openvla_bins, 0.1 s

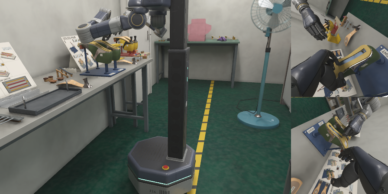R -235 -534 1836, -46 78 43, -32 31 -89, 70, tips 15 4 124, 21 89 125, 4 89 125, -13 90 122, -27 90 109. L -303 -418 1636, -37 82 43, -25 36 -90, 13, tips 18 -27 106, 18 -66 108, 6 -44 68, -10 -40 60, -22 -40 55. Base. Camera 1203, -3 -95 -32

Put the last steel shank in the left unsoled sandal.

128 128 128 128 128 128 187 128 128 128 128 128 128 128 128 128 128 128 128 128 128 128 113 125 119 128 129 129 33 128 128 128 128 128 128 128 129 129 128 128 128 128 127 129 128 128 128
